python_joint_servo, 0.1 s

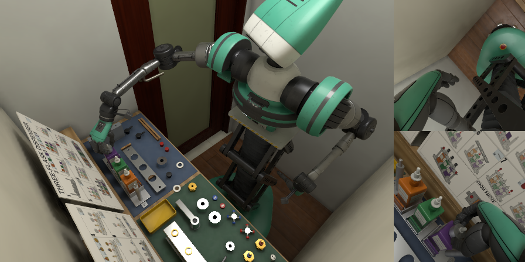R joints 52 68 -55 86 78 -50 -3, 550 -392 1001, 0 -1 -100, 96 27 -1, 23, tips 14 28 124, 24 65 125, 7 67 125, -10 41 58, -21 40 52. L joints -57 16 9 135 -149 103 -89, 25 209 834, -37 -74 -56, 25 -66 71, 96, tips 15 12 123, 21 -106 124, 4 -106 125, -13 -107 122, -28 -104 102. Torso joints 369. Base. Camera 716 331 1846, -45 -47 -76, -72 70 0
right.servo_j([0.906, 1.184, -0.959, 1.495, 1.353, -0.876, -0.049])
right.gripper.move(0.023)
right.move_thumb(0.014, 0.028, 0.124)
right.move_index(0.024, 0.065, 0.125)
right.move_middle(0.007, 0.067, 0.125)
right.move_ring(-0.010, 0.041, 0.058)
right.move_little(-0.021, 0.040, 0.052)
left.servo_j([-0.990, 0.287, 0.160, 2.361, -2.601, 1.798, -1.549])
left.gripper.move(0.096)
left.move_thumb(0.015, 0.012, 0.123)
left.move_index(0.021, -0.106, 0.124)
left.move_middle(0.004, -0.106, 0.125)
left.move_ring(-0.013, -0.107, 0.122)
left.move_little(-0.028, -0.104, 0.102)
torso.move(0.369)
base.move(0.000, 0.000, 0.000)

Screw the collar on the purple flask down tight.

right.servo_j([0.905, 1.185, -0.984, 1.615, 0.983, -0.962, 0.583])
right.gripper.move(0.008)
right.move_thumb(0.018, 0.058, 0.112)
right.move_index(0.021, 0.049, 0.120)
right.move_middle(0.006, 0.053, 0.119)
right.move_ring(-0.010, 0.042, 0.056)
